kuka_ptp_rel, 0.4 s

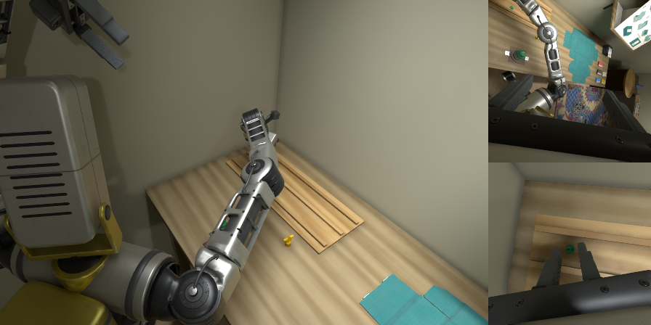R joints 103 12 -116 40 -84 64 47, 705 -199 58, 45 -15 -88, -31 -95 0, 27. L joints 157 7 -77 39 -25 103 -134, 226 -44 581, 1 -71 -70, -54 -60 59, 110. Torso joints 229. Base. Camera -180 -378 754, 73 22 -64, 29 -96 0

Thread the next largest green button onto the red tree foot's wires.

R: PTP_REL {A1 -1.37, A2 -1.48, A3 0.31, A4 -3.52, A5 0.33, A6 -0.26, A7 -1.64}
